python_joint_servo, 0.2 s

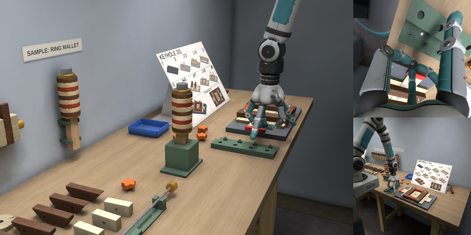R joints 3 30 135 2 15 22, 411 -13 897, 0 1 -100, 89 -45 -1, 19, tips 0 -18 133, 100 -32 140, 10 14 133, -10 14 133, -100 -33 140. Torso joints 777. Base. Camera 182 1109 1309, 42 -85 -32, -90 -44 -1
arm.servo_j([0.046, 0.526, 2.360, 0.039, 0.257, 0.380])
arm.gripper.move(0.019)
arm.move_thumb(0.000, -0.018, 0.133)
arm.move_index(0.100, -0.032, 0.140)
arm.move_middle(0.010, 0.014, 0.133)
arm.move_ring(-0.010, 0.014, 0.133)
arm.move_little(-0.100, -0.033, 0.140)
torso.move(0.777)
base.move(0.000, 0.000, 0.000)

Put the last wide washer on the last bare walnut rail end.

arm.servo_j([0.166, 0.542, 2.251, 0.017, 0.350, 0.276])
arm.gripper.move(0.004)
arm.move_thumb(0.000, -0.014, 0.130)
arm.move_index(0.101, -0.033, 0.139)
arm.move_middle(0.008, 0.012, 0.131)
arm.move_ring(-0.008, 0.011, 0.131)
arm.move_little(-0.101, -0.033, 0.139)
